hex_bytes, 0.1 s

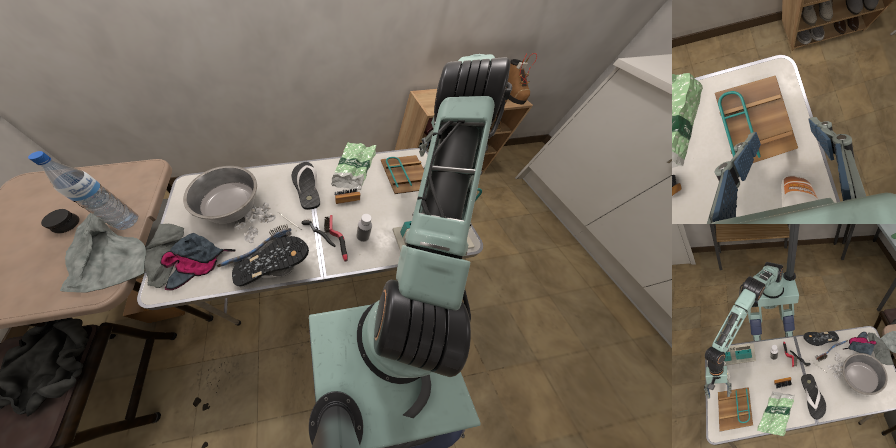R 389 570 732, 8 96 27, 99 -12 12, 86. Base. Camera 729, 0 83 55, 100 0 0

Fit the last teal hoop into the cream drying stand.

8176D983E8497B77F2611800800800
